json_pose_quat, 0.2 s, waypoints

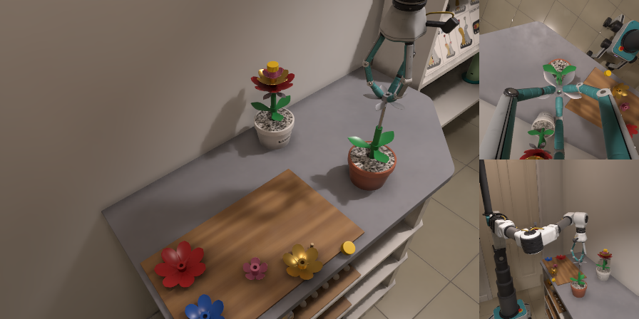R 466 -494 1066, 0 0 -100, 6 100 0, 15, tips 0 -14 198, 13 7 198, -11 6 198. Base. Camera 153 191 1593, 55 -43 -71, -68 -73 -8
{"arm": {"position": [0.466, -0.494, 1.066], "rotation": [0.000, -0.029, -1.000, 0.001], "gripper": 0.015, "thumb": [0.000, -0.014, 0.198], "index": [0.013, 0.007, 0.198], "middle": [-0.011, 0.006, 0.198]}, "base": [0.000, 0.000, 0.000]}

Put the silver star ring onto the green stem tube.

{"arm": {"position": [0.467, -0.494, 1.061], "gripper": 0.000, "thumb": [0.000, -0.007, 0.196], "index": [0.000, 0.001, 0.193], "middle": [-0.001, 0.001, 0.194]}}
